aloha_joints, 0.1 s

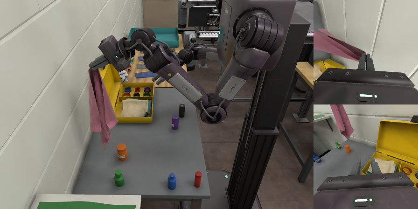R joints -29 -8 30 117 -66 -17 2, 402 -187 233, 74 52 -42, 58 -82 0, 30. L joints 17 -3 0 123 -19 -80 110, 603 173 506, 86 -10 -50, 50 5 86, 2. Torso joints 928. Base. Camera 352 953 905, 4 -81 -59, -100 -3 -2
[0.301, -0.057, 0.001, 2.148, -0.337, -1.390, 1.916, 0.02, -0.504, -0.139, 0.523, 2.049, -1.151, -0.299, 0.033, 0.27, 0.928, 0.000, 0.000, 0.000]

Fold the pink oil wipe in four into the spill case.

[0.278, 0.014, -0.088, 2.181, -0.235, -1.393, 2.041, 0.01, -0.504, -0.139, 0.522, 2.050, -1.150, -0.299, 0.033, 0.27, 0.928, 0.000, 0.000, 0.000]
